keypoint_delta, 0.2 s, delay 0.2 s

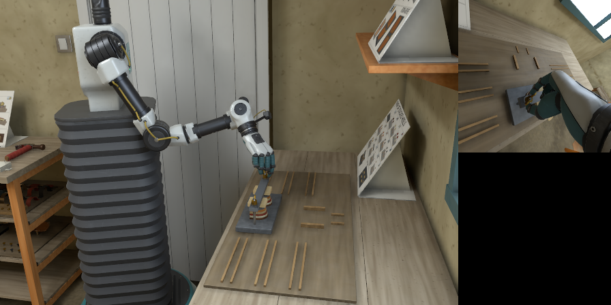R 96 569 1435, 0 100 1, 55 1 -83, 10, tips 17 29 125, 21 65 125, 7 43 74, -10 40 66, -21 39 59. Base. Camera 1486, -1 32 95, 100 4 0

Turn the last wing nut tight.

R501500503518501498478501497t500500500i499498500m500500500l499500500 B500500500
